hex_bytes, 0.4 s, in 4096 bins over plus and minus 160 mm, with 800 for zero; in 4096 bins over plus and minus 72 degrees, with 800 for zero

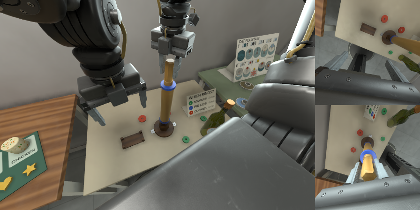R 39 209 320, 0 100 0, 82 0 -58, 41. L -95 240 174, 0 100 0, 86 0 50, 110. Base. Camera 1297, 0 77 63, 100 0 0

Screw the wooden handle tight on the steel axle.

8008008047FE7FF764FE8800800800800800800000800800800
